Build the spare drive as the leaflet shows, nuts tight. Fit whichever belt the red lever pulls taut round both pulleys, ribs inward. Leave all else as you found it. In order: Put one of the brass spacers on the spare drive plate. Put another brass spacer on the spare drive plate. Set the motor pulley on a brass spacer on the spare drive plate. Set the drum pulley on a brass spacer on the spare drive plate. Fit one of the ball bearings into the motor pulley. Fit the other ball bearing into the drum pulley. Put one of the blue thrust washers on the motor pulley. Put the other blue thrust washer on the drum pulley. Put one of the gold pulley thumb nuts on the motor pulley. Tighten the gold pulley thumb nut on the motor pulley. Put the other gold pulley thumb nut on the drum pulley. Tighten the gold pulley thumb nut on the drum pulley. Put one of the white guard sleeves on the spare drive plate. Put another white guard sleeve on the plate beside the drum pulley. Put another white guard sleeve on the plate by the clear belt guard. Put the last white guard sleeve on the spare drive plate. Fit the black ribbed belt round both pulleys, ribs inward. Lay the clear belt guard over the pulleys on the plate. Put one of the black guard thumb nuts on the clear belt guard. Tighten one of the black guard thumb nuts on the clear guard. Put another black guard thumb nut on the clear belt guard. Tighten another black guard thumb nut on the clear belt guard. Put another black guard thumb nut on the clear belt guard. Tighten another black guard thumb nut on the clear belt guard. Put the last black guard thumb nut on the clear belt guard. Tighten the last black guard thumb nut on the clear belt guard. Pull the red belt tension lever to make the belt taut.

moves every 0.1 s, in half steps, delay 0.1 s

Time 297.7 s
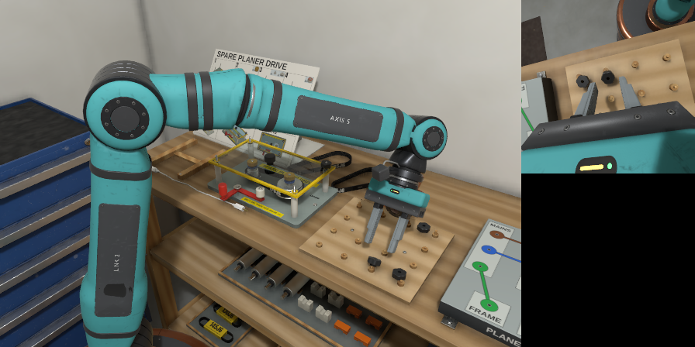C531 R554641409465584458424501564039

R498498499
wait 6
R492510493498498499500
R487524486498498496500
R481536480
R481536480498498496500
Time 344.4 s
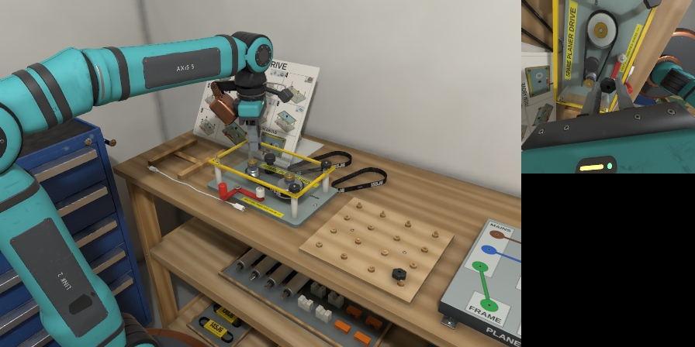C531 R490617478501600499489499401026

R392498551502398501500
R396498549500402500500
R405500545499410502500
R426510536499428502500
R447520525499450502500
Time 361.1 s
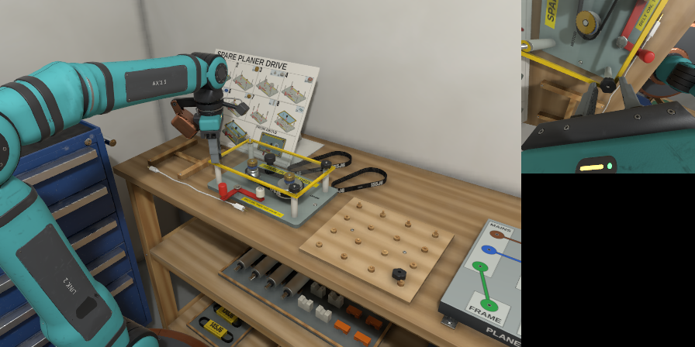C531 R465630490500600500519500402039

R499498497500380500500
R499498497498424499500
hold
hold
R498498499500498500500
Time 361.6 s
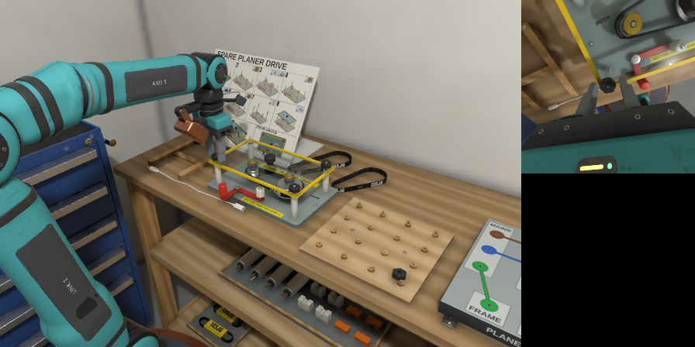C531 R465630490500600500567499425039

hold
R498498499500500500461
R500498500500504500500
R500498500500508500500
R500498500500540500500
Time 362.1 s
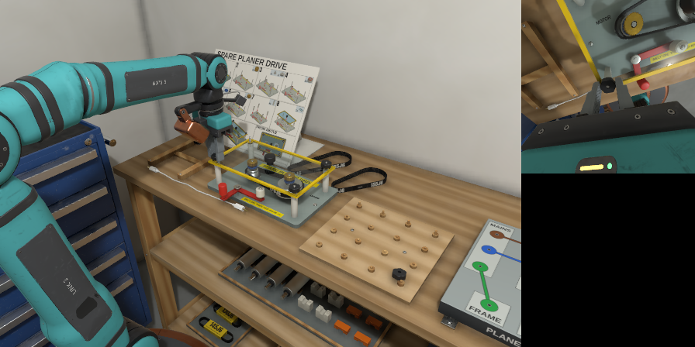C531 R465630490500600499566499425026

R500498500500582500500
R498498499500622500500
R498498499501642498500
R498498499501650498500
R498498499501652498500
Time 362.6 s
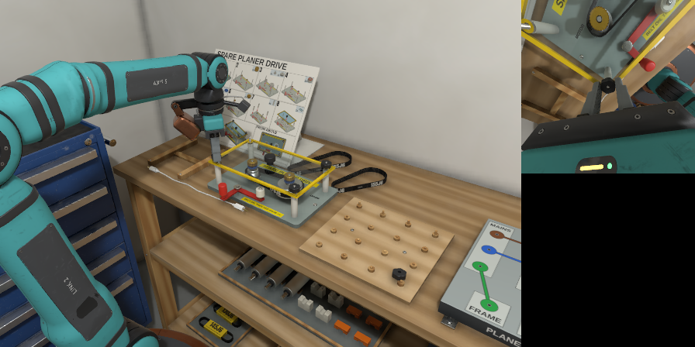C531 R465630490500600499500499400025

R498498499501654498500
R498498499501654498500
R498498499501654498500
R498498499501654498500
R498498499501654498500
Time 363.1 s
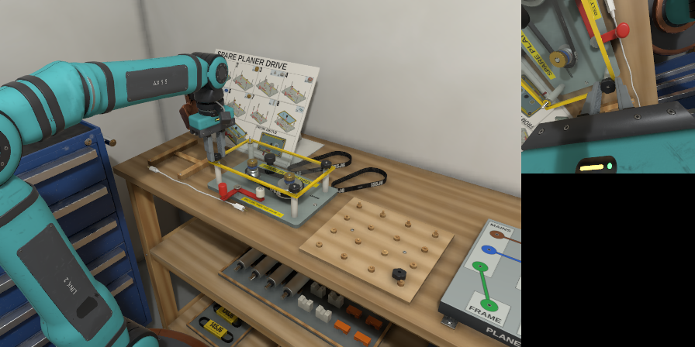C531 R465630490500600499414499449025

R498498499501654498500
R498498499501652498500
R498498499501652498500
R498498499501652498500
R498498499501654498500
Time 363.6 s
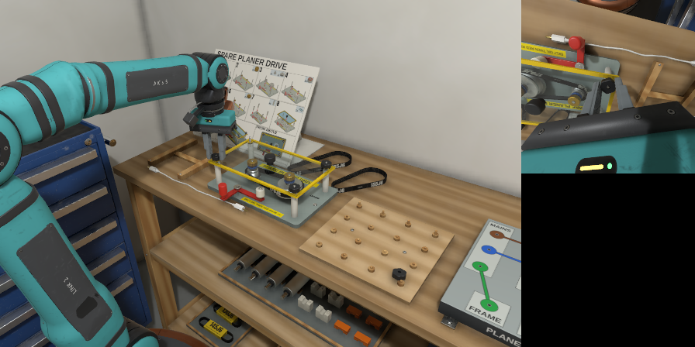C531 R465630490499600499412500547025

R498498499499654497500
R500498500499654497500
R500498500499654497500
R500498500499654497500
R499498497499654497500
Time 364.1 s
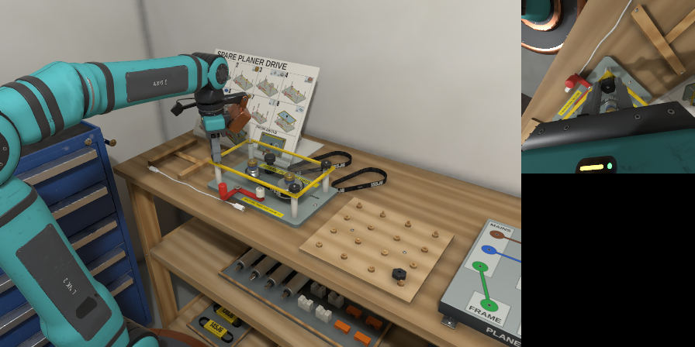C531 R465630490499600500495500600025

R499498497499652497500
R499498497498652499500
R499498497498652499500
R499498497500654500500
R499498497500654500500
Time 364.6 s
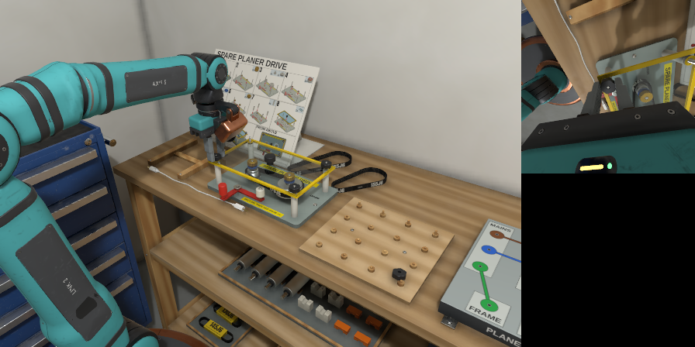C531 R465630490500600500583500556025

R499498497500654500500
R499498497500632500500
R499498497500590500500
hold
hold
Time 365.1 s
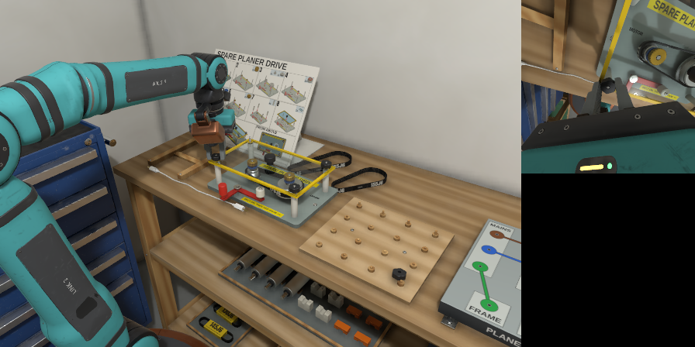C531 R465630490500600500598500481025

hold
hold
hold
R499498497500496500514
R499498497500484500500
R498498499500446500500
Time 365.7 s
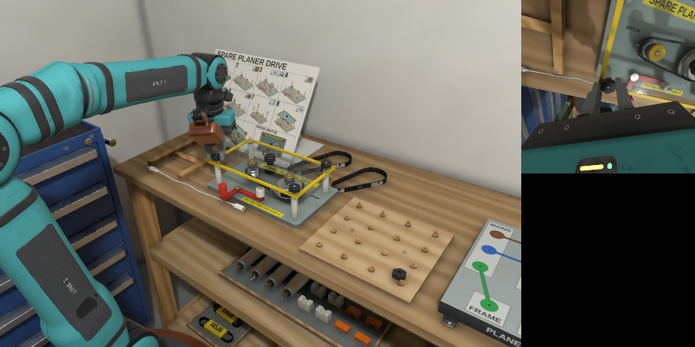C531 R465630490500600500598500479039

R498498499500404500500
R498498499500370500500
R499498497500354500500
R499498497500350500500
R498498499500348500500
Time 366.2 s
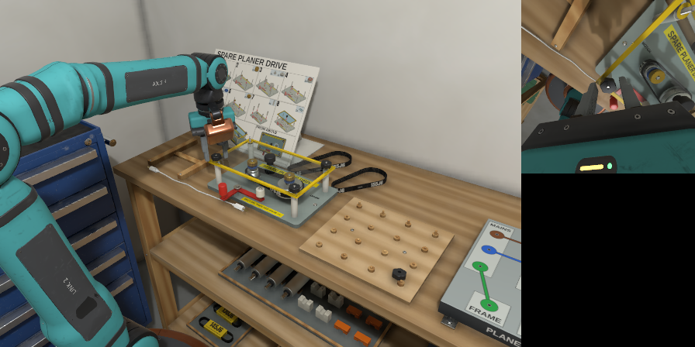C531 R465630490500600500589500546039

R498498499500348500500
R498498499500346500500
R499498497500346500500
R499498497500346500500
R501498498500346500500
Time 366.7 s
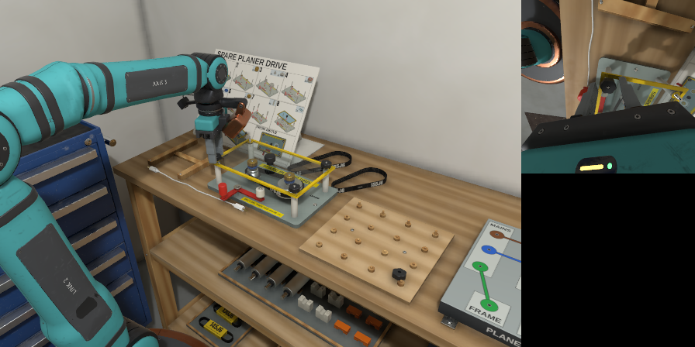C531 R465630490500600500506500600039

R500498500500348500500
R500498500500348500500
R498498499500348500500
R499498497500346500500
R499498497500346500500
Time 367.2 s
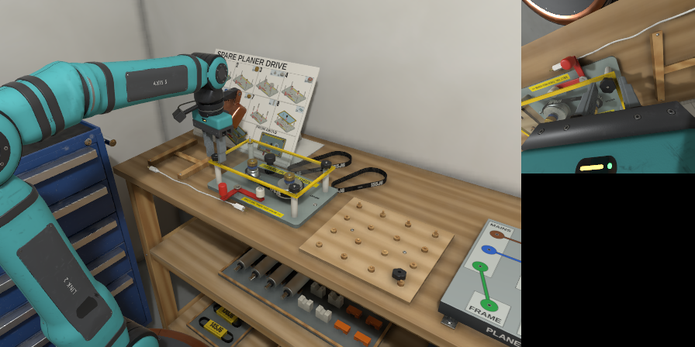C531 R465630490500600499418501557039

R499498497500346500500
R498498499500346500500
R498498499499346502500
R498498499499348502500
R499498497499348502500
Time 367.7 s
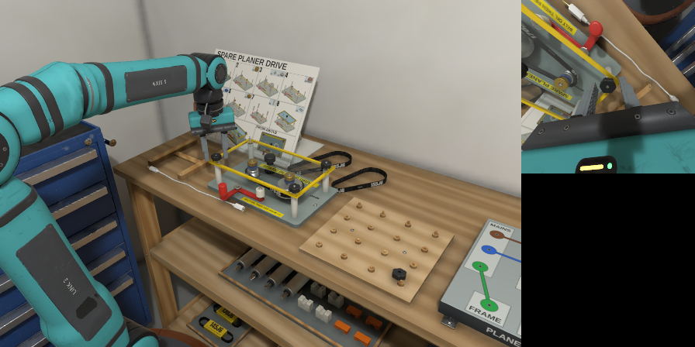C531 R465630490501600500409500458039

R499498497500348500500
R499498497500346500500
R500498500500346500500
R500498500499346502500
R500498500499346502500
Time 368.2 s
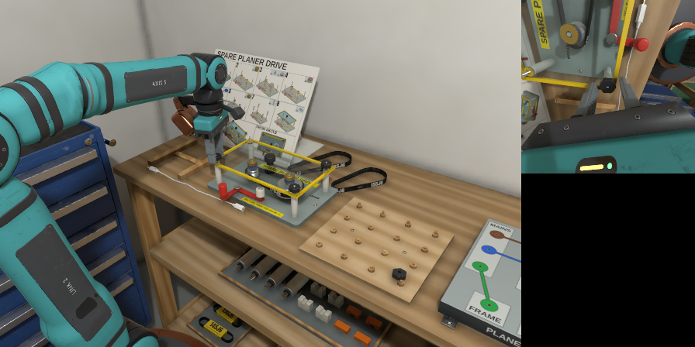C531 R465630490501600500488500401039

R499498497500348500500
R499498497500380500500
R499498497500424500500
hold
hold
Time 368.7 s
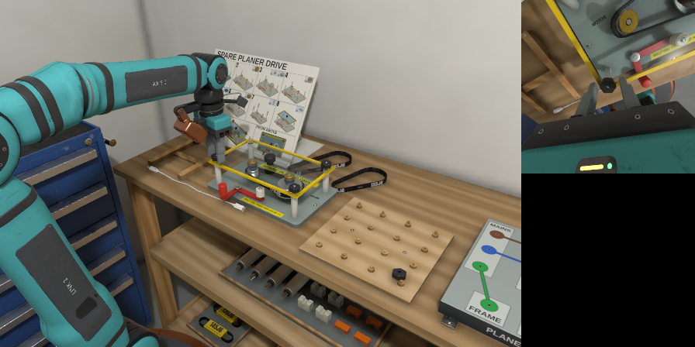C531 R465630490500600500563500422039

hold
hold
R498498499500504500461
R498498499500516500500
R498498499500554500500
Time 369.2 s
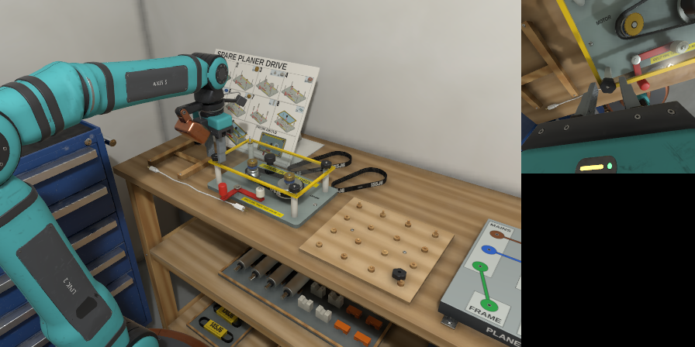C531 R465630490500600500566500425027

R498498499501596498500
R498498499501630498500
R498498499501646498500
R498498499500650500500
R498498499500652500500
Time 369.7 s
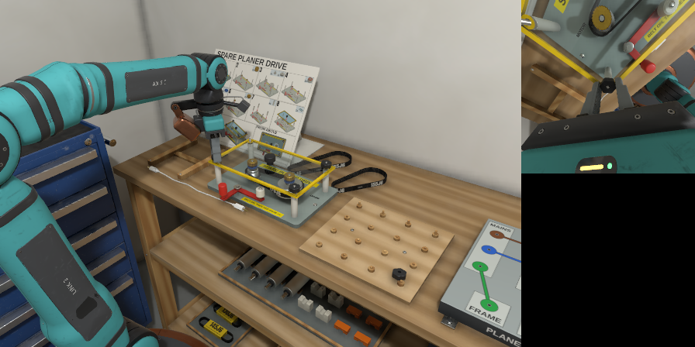C531 R465630490501600500514500401026

R498498499500652500500
R498498499500654500500
R498498499501654498500
R498498499503654499500
R498498499501654498500
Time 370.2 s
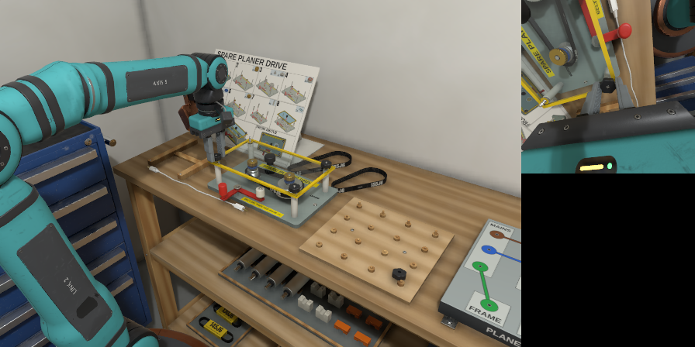C531 R465630490500600499423500437026

R499498497503654499500
R499498497500654500500
R499498497501652498500
R499498497501652498500
R499498497501652498500
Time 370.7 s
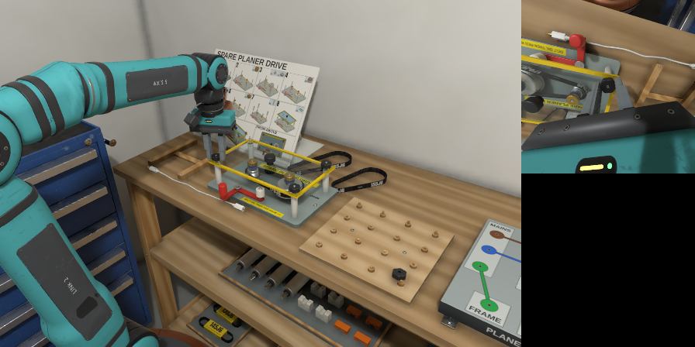C531 R465630490500600500410500543025

R499498497501654498500
R499498497501654498500
R498498499501654498500
R498498499500654500500
R498498499500654500500
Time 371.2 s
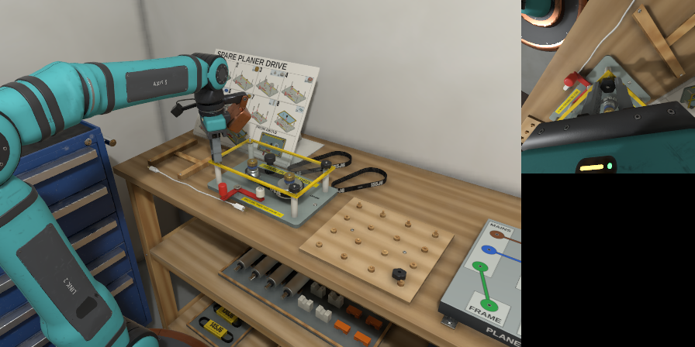C531 R466630490500600500480500598025

R498498499500654500500
R498498499500654500500
R498498499500652500500
R498498499500652500500
R498498499500652500500
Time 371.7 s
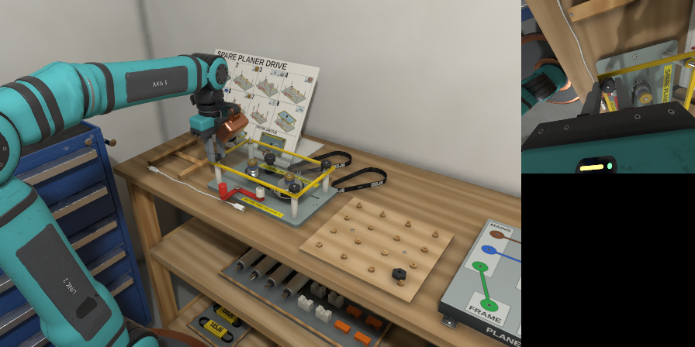C531 R465630490500600500580500559025

R498498499500652500500
R498498499500622500500
R498498499500576500500
R498498499500536500500
hold
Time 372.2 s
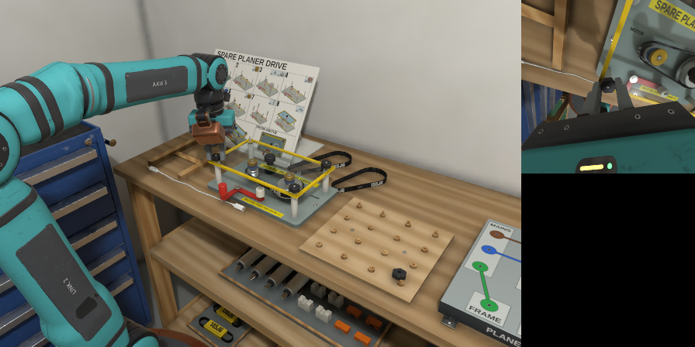C531 R465630490500600500598500482025

hold
hold
R500498500500496500514
R500498500500484500500
R498498499500446500500
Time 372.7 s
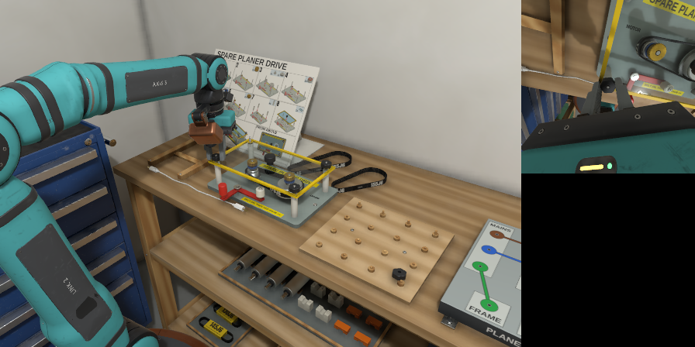C531 R465630490500600500598500480039

R498498499500404500500
R499498497500370500500
R499498497500354500500
R499498497500348500500
R498498499500346500500
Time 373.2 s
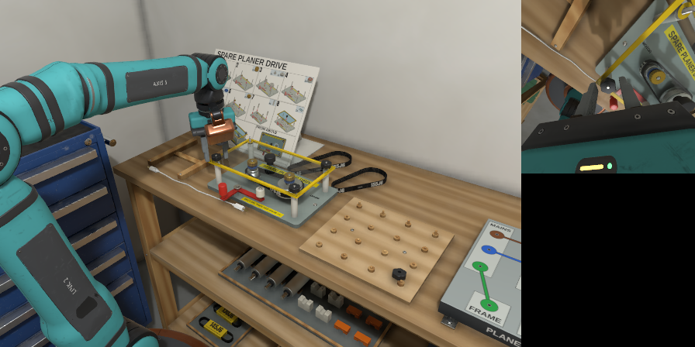C531 R465630490500600500593500537039

R498498499500344500500
R498498499500344500500
R499498497500344500500
R499498497500346500500
R499498497500346500500
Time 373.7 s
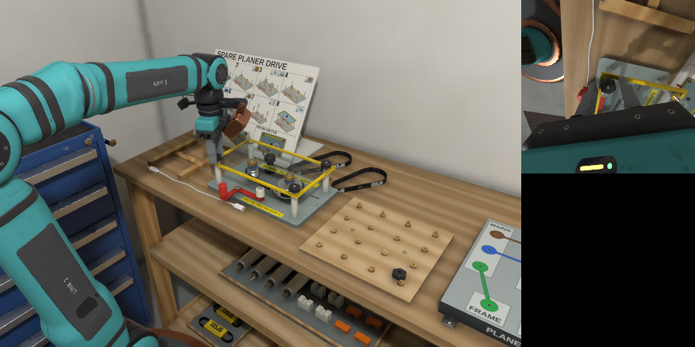C531 R465630490500600499515501599039

R498498499500346500500
R500498500502346501500
R500498500502346501500
R501498498500346500500
R499498497500344500500
